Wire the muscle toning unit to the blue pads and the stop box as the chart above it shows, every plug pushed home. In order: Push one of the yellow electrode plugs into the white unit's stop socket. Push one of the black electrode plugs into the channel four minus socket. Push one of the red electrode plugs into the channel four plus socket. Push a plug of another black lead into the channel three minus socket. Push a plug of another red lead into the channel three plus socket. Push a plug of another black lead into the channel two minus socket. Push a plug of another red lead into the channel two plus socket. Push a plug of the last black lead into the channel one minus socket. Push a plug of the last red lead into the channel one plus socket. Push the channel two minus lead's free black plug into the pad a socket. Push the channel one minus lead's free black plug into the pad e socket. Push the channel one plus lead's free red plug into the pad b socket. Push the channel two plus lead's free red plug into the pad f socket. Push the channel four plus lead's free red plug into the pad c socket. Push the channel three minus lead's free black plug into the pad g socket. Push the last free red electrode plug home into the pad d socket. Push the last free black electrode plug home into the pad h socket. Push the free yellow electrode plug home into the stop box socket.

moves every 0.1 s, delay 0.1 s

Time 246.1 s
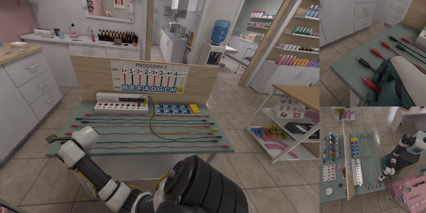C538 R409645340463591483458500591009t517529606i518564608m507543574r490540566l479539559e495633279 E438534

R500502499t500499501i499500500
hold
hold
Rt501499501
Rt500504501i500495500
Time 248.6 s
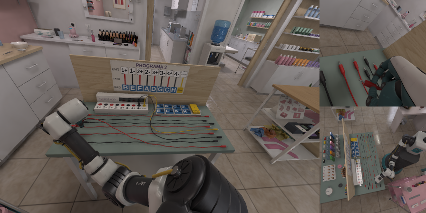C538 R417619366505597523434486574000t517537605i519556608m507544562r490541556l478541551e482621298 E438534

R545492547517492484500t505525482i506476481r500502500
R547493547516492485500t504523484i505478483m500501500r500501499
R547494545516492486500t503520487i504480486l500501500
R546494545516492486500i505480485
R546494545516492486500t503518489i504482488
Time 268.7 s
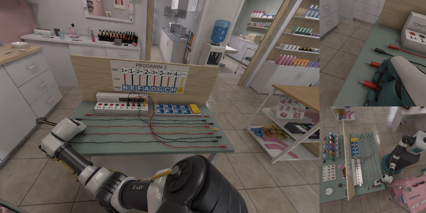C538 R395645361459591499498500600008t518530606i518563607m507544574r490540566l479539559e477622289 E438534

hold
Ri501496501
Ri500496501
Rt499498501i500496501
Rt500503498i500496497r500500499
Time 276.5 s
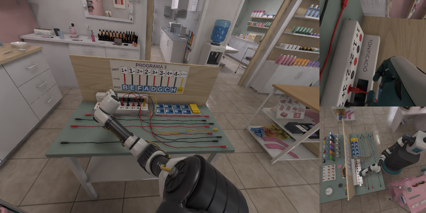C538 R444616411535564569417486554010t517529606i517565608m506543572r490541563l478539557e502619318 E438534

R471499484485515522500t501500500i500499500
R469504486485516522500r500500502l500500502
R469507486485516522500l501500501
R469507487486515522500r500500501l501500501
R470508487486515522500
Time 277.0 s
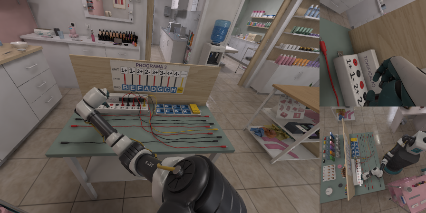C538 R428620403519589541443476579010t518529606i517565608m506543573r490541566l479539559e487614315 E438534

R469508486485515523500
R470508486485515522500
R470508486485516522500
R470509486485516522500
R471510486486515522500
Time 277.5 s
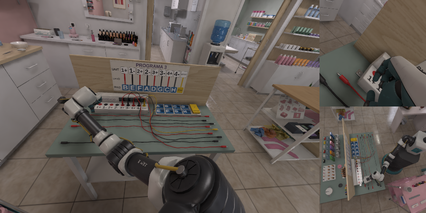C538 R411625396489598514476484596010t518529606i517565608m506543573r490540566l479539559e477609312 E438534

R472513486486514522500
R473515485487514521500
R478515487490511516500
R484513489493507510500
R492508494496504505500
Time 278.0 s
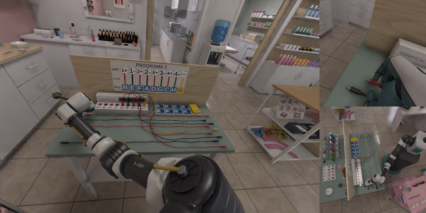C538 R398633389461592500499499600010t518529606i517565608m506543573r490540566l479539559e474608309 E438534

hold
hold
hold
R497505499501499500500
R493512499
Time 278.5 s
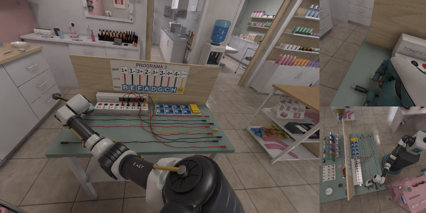C538 R397635389460591500500500600010t518529606i517565608m506543573r490540566l479539559e473608309 E438534

R490516498
R490516498501499501500
R494513499
R498510499
R500507499
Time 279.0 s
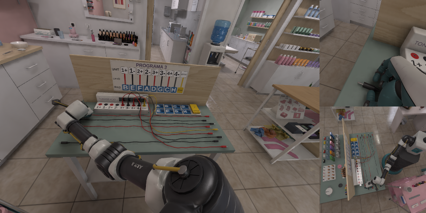C538 R393643389459591500499499600010t518529606i517565608m506543573r490540566l479539559e472607308 E438534

R501507498
R501504499
hold
hold
Rt500505500i501495500
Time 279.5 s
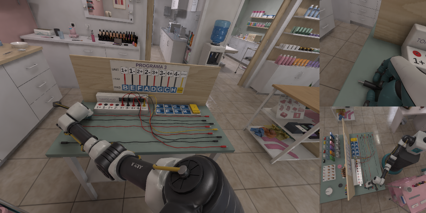C538 R393645389459591500499499600010t518529606i518565608m506543573r490540566l479539559e471607308 E438534

hold
Ri501495500
Ri500495500
Ri500495500
Rt499502500i500495500
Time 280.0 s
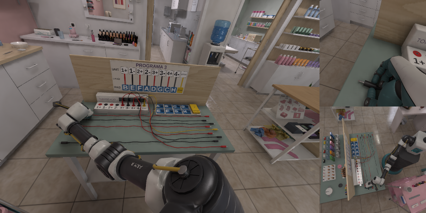C538 R393645389459591500499499600002t518534606i518558608m506544574r490540566l479539559e471607308 E438534

Rt500503498i501495497
Rt501515491i503486490m500500498r500500497l500500498
Rt503525483i505478482m501500497
Rt504527482i506476481m501500497r500500497l501500497
R501498499t504528481i506475480m500500497r500500497
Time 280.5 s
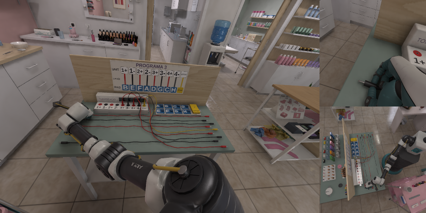C538 R393645389459591500499499600000t518536605i519556607m507544571r490540563l479539557e471607308 E438534

R501488499501500499500i506474479m500500497l501501498
R502475500502498498500m500500497r500500497l501501498
R502464503507493491500t503523484i506476482m500500497l500500498
R503462506512488483500t502519487i505479485m500500497r500501497l500500498
R502463507515485478500t502515490i504482489m500500497l500500498
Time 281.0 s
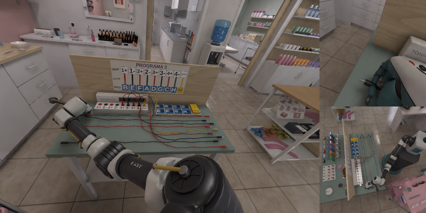C538 R394634391470595505490491599000t518537606i519556607m507544566r490540559l479540554e469604309 E438534

R503466508516484477500t501511493i503486492m500500497r500501497l500501498
R506469509516484477500t501512493m500500497l500501498
R511473511516484477500
R521478513516484477500m500502499r500501499l500501499
R530482515516484476500
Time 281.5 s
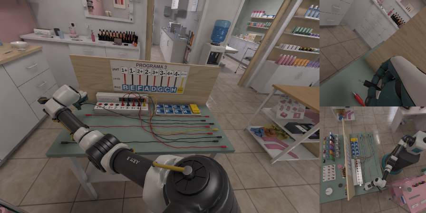C538 R400620397505596529456476587000t518536606i519556608m507544562r490542556l478541551e466598310 E438534

R540488517516484476500
R545491519516484477500
R548494519516485477500
R549493520516484476500
R549493519516484476500
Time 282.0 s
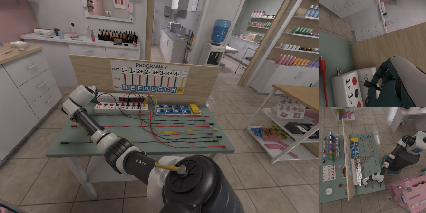C538 R423615408529576558425480564000t518536606i519556608m507546562r490542556l478542551e481610314 E438534

R548496520516485477500
R542507524515485478500
R535518528513487480500
R523523524510490485500
R513520517507494491500
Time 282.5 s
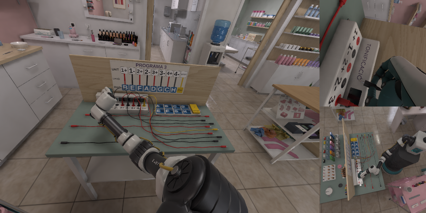C538 R442620422535548581409498541000t518536606i519556608m507546562r490542556l478542551e500616319 E438534

R505511508503497496500
R502503502501499499500
hold
hold
hold
R499501500
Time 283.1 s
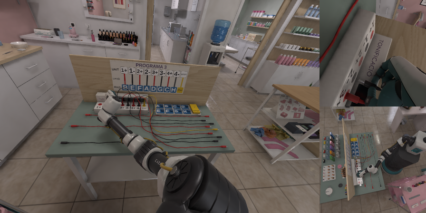C538 R443623424534544583408501538000t518536606i519556608m507546562r490542556l478542551e502617320 E438534

R498504501
R498505501
R499503500
R500501498
R501500497
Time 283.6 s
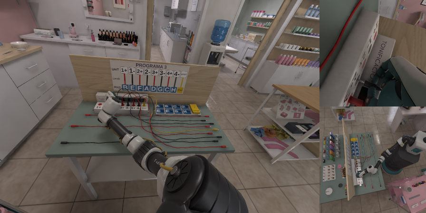C538 R443626425534544583408500538000t518536606i519556608m507546562r490542556l478542551e501617319 E438534

R501501497
R501502497
R500502495t502516491i504484490r499501500
R500502494t502519488i504482487m500499501
Rt503522486i505479485
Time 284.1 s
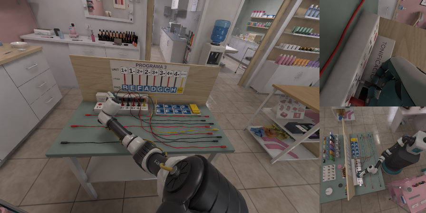C538 R442626424534544583408500538000t518536606i519556608m507545562r490543556l478542551e501617319 E438534

Rt504524483i506477482
Rt503522486i505479485
Rt504524483i506477482
Rt504526480i506475479
R500500498t505528479i507474478
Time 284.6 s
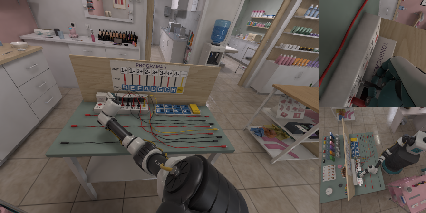C538 R443627423534544583408500538000t518536606i519556608m507545563r490543556l478542551e501618319 E438534

R501503498501500501500i507474477
R501505498
R501507498500500502500
R500506498
R501508498500500501500
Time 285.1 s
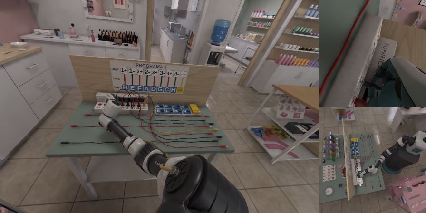C538 R443628424533544583408498538000t518536606i518556608m507545563r490543556l478542551e502618318 E438534

R501510498500500501500
R501512498500500502500
R501510499
R501513499500500501500
R501513499
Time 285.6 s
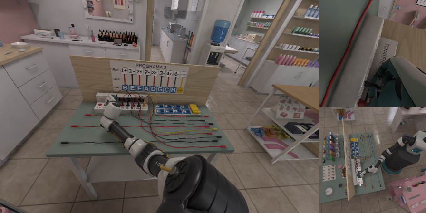C537 R442630424532543584407495538000t517537605i518557608m507545563r490543556l478542551e503619319 E438534

R501513499
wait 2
R501508499498501498500t503515491i503484490
R500504499498501497500t501500500i500499500
R499499496498500496500t500498500i500502500
R498493493498500496500t500496500i499504500
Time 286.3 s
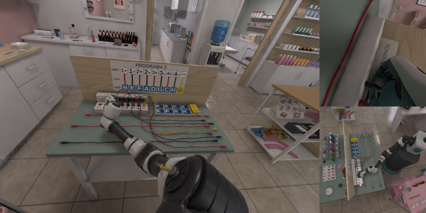C538 R443630423533544583408497538000t515536605i519557608m507545563r490543556l478542551e502619318 E438534

R495483485498502500500t501492500i499508499m500499503r500499502l500499501
R491476478498505505500t501494501m500500506r500500504l501497503
R490468474496510512500t502497501i500504500m500500506r500499503l501498505
R488462475493515518500m500500506r501497504
R486468481491518521500m500499505r501498504l500500502
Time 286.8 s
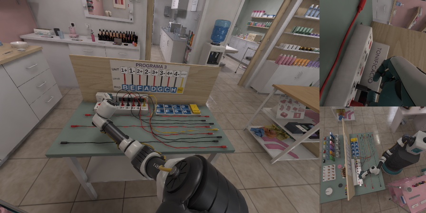C538 R439621414536552578412491547011t517528606i518565608m507544569r490542560l479539555e497619315 E438534

R484481485490519523500t500501500r500498504l500500502
R482495490490519523500m500500502r500500502
R482502492491519523500r500500502l500500502
R481505493491518523500
R482506494491518523500r500500502l501500502
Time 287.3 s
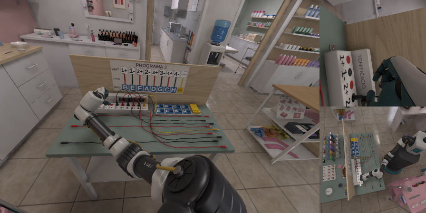C538 R430617408532577555440471575010t517529606i518565608m507544574r490540565l478539558e484613313 E438534

R482506494491519523500
R482507494490519523500
R482507493490519524500r500501500
R483507493491519524500
R483507493491518523500
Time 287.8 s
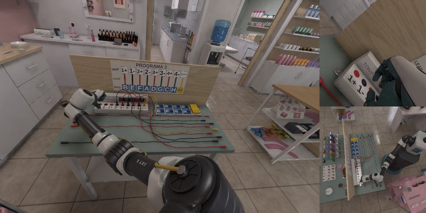C538 R420622404511594533481469593010t517529606i518565608m507544574r490540566l479539559e475607312 E438534

R483507493491518523500
R483507493491519524500
R482509493490519523500
R481511491491518522500
R481514489492517521500
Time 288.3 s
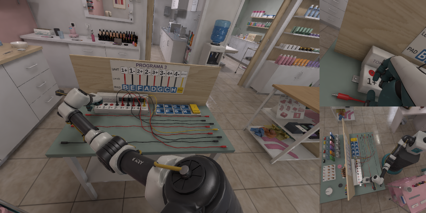C538 R410627401480596519522486596010t517530606i518565608m507544574r490540566l479539559e470602312 E438534

R484515489494513517500
R487512491495509512500
R493506494
hold
hold
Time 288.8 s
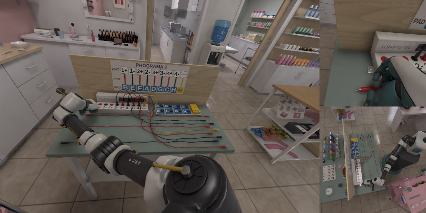C538 R402634397463592516540500592010t517530606i518565608m507544574r490540566l479539559e468601310 E438534

hold
R494503503501501500500
R488510506501502500500
R490517504
R496520501
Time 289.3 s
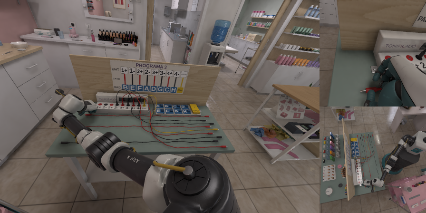C538 R399638399463591517541500591010t517530606i518565608m507544574r490540566l479539559e464595311 E438534

R500517498
R501510498500498501500
R502505496500493501500
R502501495500489500500
R501499494500485500500
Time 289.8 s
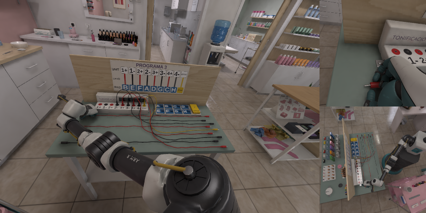C538 R399644398462591514534500594010t517530606i518565608m507544574r490540566l479539559e467598311 E438534

R501498494500482500500
R501498494501482500500
R502498494501485500500
R505498496500491500500
R509498497500495500500
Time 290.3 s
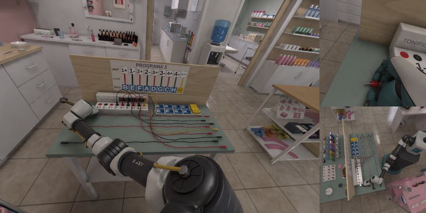C538 R399644396460591504509499600010t517530606i518565608m507544574r490540566l479539559e473606311 E438534

R509500498
R508502499
hold
R503501499
R501501499499500500500
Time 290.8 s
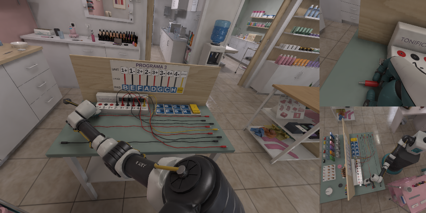C538 R402645396459591503507499600009t518530606i518565608m507544574r490540566l479539559e476609311 E438534

Rt499499501i499500500
hold
hold
Rt499504500i500495500
Rt499505500
hold
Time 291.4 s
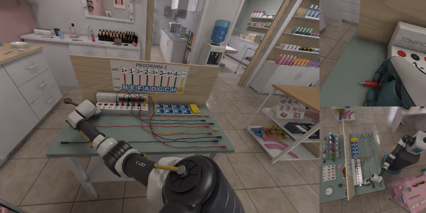C538 R402644396459591503506500600007t518531606i518563608m507544574r490540566l479539559e476609312 E438534

Ri501495500
hold
Rt499498500i500500501
R501501498t501509495i502491494m500500499r500500499l500500499
Rt502520488i504482487m500500497r500500497l500500497
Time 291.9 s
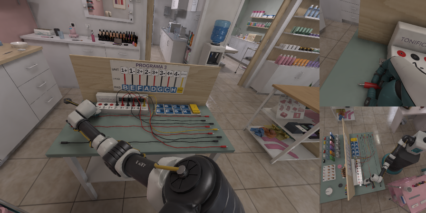C538 R402645396459591503506500600002t518534606i519558608m507544574r490540566l479539559e476609311 E438534

Rt504527481i506476480
Rt503525482i505477482m500500497r500500497l501500497
R501494499t503527481i506475481m500500497r499500497
R500484499501500500500m500500497l501501498
R500472501503497496500t502524482i506476481m500500497r500500497l500500498
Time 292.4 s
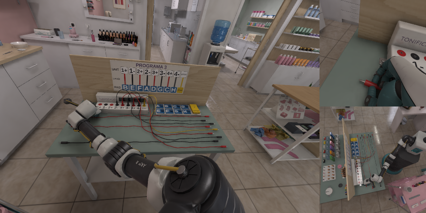C538 R402644396459591503506500600000t519538605i519557607m507544569r490540561l479539555e476609311 E438534

R500465503508492489500t501520486i505478485m500500497l500500498
R500465505511487483500t501516489i504481488m500500497r500501497l500500498
R499468505513485479500t500512492i503485491m500500497r500501497l500501498
R500470505514485478500t500510493i503487492m500500497l500501498
R502472505514485478500t500511493m500501498r500501498
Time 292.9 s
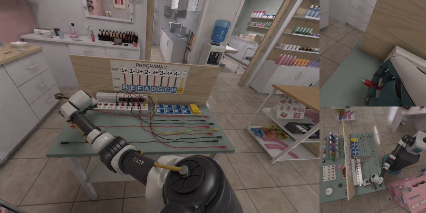C538 R403629399481598512486485598000t519537606i519557607m507544564r490541557l479540552e471602313 E438534

R506475505514485478500l500501499
R510479507514485478500r499501499
R515484508514485478500r499502499l500501500
R519487510514485479500
R523490510514484479500
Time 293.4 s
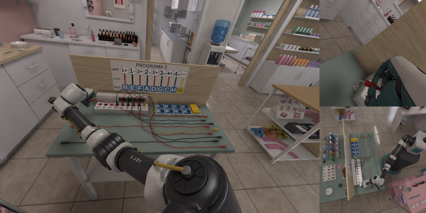C538 R408619403513593535454475585000t519536605i519556607m507545563r490543556l478542551e471601313 E438534

R525492511514484479500
R527494511514485478500
R527494511514485478500
R527495511514485478500
R527496512513485478500
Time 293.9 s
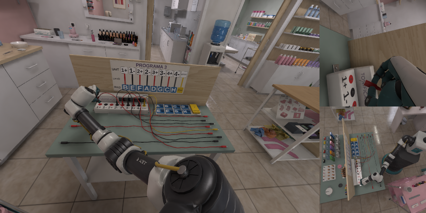C538 R422615411532572561424480562000t519536605i519556607m507545563r490543556l478542551e481609314 E438534

R526503516513485479500
R524515521512486481500
R519523522510489484500t500514492i503486491
R513522518507493489500i503486492
R506513511504496495500t500512493i502488492
